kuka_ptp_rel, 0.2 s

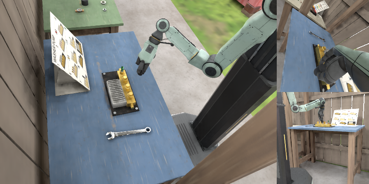R joints 50 7 104 41 -102 -90, 453 -245 971, 17 -12 -98, 67 74 3, 26, tips 20 34 148, 30 80 150, 8 80 149, -13 52 68. Torso joints 793. Base. Camera 806 488 1817, -26 -54 -80, -95 30 11

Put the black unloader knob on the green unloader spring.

PTP_REL {A1 -2.25, A2 5.84, A3 -3.93, A4 -0.01, A5 -1.43, A6 -2.20}
GRIP(11.9)
